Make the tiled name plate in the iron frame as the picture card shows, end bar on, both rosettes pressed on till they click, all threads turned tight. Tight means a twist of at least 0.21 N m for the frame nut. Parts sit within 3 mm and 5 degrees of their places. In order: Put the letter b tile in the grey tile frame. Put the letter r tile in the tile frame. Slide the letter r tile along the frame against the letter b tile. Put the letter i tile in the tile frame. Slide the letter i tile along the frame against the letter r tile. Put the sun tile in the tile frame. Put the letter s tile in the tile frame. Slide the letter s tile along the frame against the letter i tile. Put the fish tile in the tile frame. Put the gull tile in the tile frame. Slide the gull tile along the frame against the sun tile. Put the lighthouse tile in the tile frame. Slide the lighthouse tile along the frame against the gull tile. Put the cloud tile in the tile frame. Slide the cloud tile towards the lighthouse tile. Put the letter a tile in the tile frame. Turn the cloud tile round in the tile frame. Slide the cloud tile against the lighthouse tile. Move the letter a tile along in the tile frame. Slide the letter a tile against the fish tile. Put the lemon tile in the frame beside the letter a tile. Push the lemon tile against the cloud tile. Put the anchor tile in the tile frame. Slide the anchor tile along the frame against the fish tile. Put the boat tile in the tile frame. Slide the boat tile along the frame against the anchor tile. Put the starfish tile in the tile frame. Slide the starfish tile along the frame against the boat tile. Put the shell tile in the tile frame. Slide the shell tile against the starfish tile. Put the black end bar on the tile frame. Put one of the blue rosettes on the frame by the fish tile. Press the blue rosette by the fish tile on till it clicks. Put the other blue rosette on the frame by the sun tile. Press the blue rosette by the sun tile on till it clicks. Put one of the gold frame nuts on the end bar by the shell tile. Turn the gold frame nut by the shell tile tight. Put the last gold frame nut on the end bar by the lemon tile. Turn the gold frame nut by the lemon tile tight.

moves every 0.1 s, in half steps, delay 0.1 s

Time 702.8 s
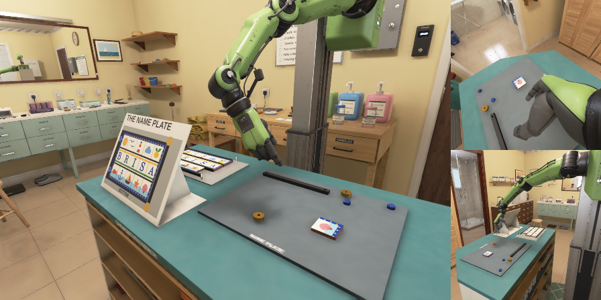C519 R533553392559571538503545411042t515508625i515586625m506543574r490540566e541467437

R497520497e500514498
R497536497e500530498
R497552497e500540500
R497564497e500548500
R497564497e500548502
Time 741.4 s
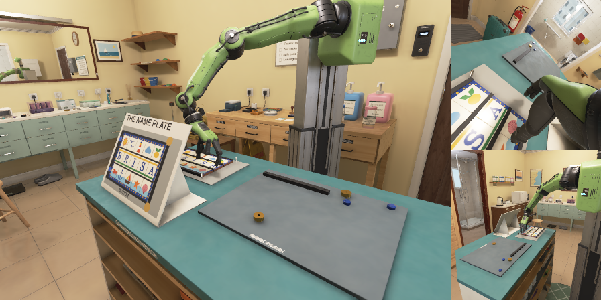C519 R485578448494600496577502437078t515502625i524593626m506596625r490540566e509478487

R629510492528526449500t500512500i500490500m500488500
R630508500531530451500t500513500i500489500m500488500
R628510507533534452500t500511500i500489500m500488500
R622510510535536456500t500509500i500489500m500488500
R620512509535540458500t500500499i500499500m500499500
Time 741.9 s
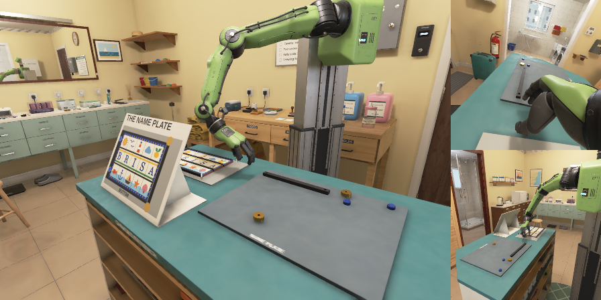C519 R519578448537591517557492419046t515518625i524580626m506578625r490540566e509478487

R618512503534542460500t500505499i500496499m500497499r500500498
R617514493532546463500t500498500i500498500m500499500r500500501
R619512478530548468500t500503500i500495500m500496500r500500499
R619510465529550470500t500506499i499495499m500495499r500500497
R611508453526550477500t500501500i500499500m500499500r500500501
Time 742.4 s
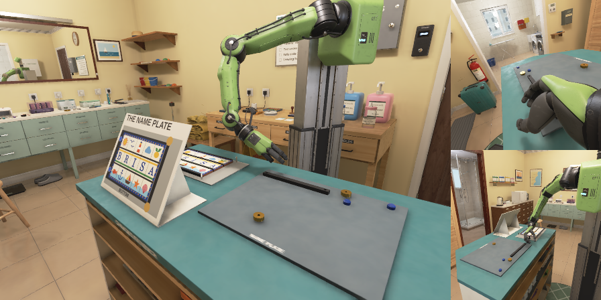C519 R552578448572567519521505402035t515522624i524572626m506572625r490540566e510485497

R595504448525548486500t500504500i500498500m500498500r500500501
R574504448522542497500t500498501i500501501m500501501r500500502
R552504451521536506500r500500501
R530504455517530516500
R515504460515528522500
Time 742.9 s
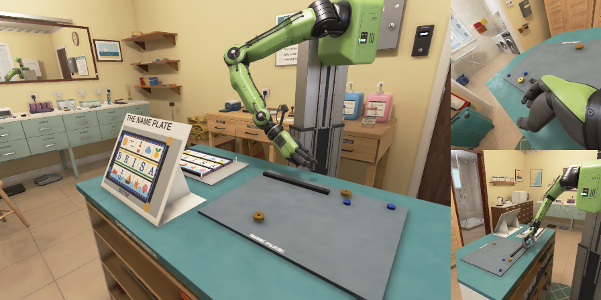C519 R574576436582558500482525405031t515525624i523571626m506570625r490540566e514492503

R498504467513526529500
R486504475513524534500
R470504484514524538500
R456506495515524541500
R440508510516526545500
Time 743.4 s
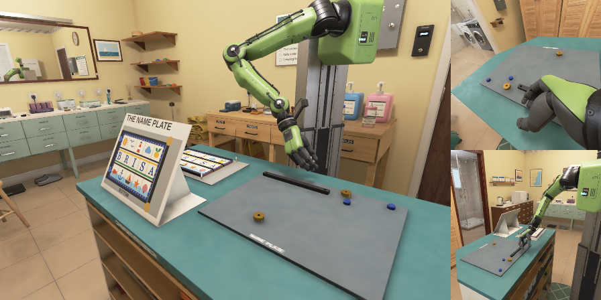C519 R571576429563577491454528416031t515524624i523571626m506570625r490540566e512490498

R426510525517526547500
R411510544520528550500
R401508558520528552500e489466476
R398504571520528552500
R405500573519526549500
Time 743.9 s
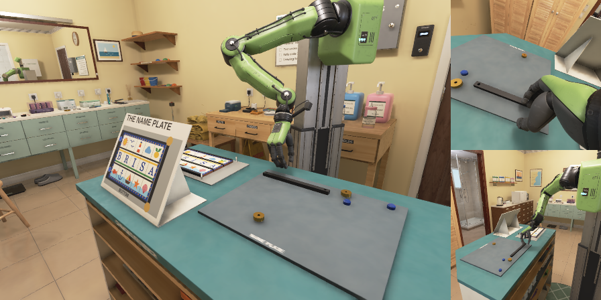C519 R549578437524597494427514434031t515524624i523571626m506570625r490540566e510484494

R429498562516518537500
R455500543510510524500
R480502523506506513500
R495506510
R501508504501500502500
